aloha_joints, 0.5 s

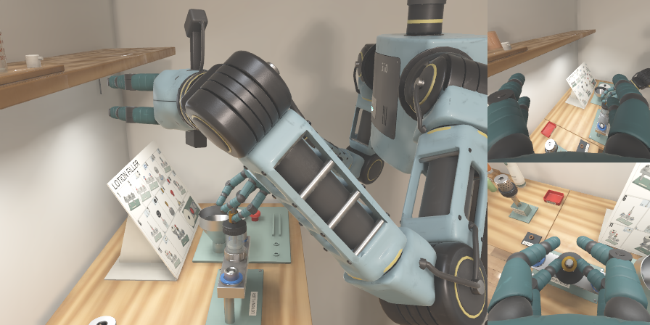R joints 0 15 -43 131 -9 -77 116, 428 -21 232, 69 27 -67, 36 -93 0, 20, tips 18 -19 131, 19 18 131, -19 18 132, -19 -17 132. L joints 17 41 31 107 -67 86 -134, 461 310 532, 48 -87 -10, -88 -48 -9, 112, tips 19 66 131, 19 -66 131, -19 -66 131, -19 66 131. Torso joints 830. Base. Camera 323 864 619, 8 -95 -30, -100 -7 -3
[0.301, 0.721, 0.536, 1.875, -1.171, 1.496, -2.341, 1.00, 0.019, 0.066, 0.131, 0.019, -0.066, 0.131, -0.019, -0.066, 0.131, -0.019, 0.066, 0.131, 0.006, 0.264, -0.743, 2.294, -0.153, -1.352, 2.022, 0.18, 0.018, -0.019, 0.131, 0.019, 0.018, 0.131, -0.019, 0.018, 0.132, -0.019, -0.017, 0.132, 0.830, 0.000, 0.000, 0.000]

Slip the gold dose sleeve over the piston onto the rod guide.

[0.302, 0.722, 0.535, 1.874, -1.171, 1.496, -2.341, 1.00, 0.019, 0.066, 0.131, 0.019, -0.066, 0.131, -0.019, -0.066, 0.131, -0.019, 0.066, 0.131, -0.002, 0.269, -0.742, 2.284, -0.154, -1.331, 2.025, 0.26, 0.018, -0.024, 0.131, 0.019, 0.023, 0.131, -0.019, 0.022, 0.132, -0.019, -0.021, 0.132, 0.830, 0.000, 0.000, 0.000]
